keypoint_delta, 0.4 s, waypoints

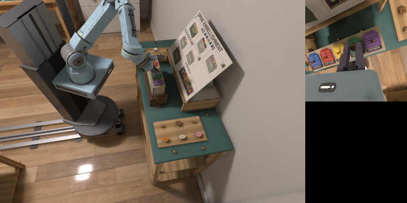R 46 674 635, 65 76 0, 1 -1 -100, 15. Base. Camera 1670, 3 83 55, 100 -4 0

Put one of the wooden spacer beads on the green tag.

R500516500500500495500500505 B500500500
